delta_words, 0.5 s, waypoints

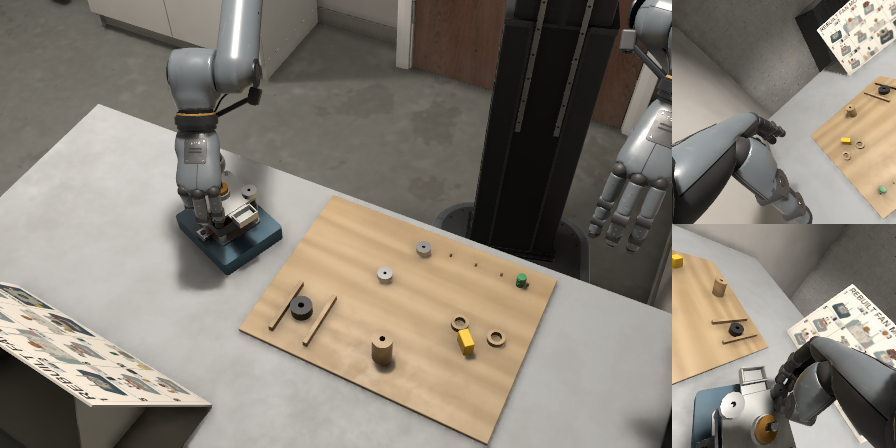R -224 919 797, 0 100 1, -3 1 -100, 15, tips 12 27 123, 25 59 124, 6 58 124, -14 43 56. L 334 722 625, 0 100 0, 56 0 83, 96, tips 17 13 122, 29 -106 123, 6 -107 125, -18 -107 121. Base. Camera 1038, -3 77 64, 100 3 0

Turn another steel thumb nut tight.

R right 0 ccw 1 close 14t514530489i499486494m500485493r500499501 L right 0 tipaway 0 B500500500
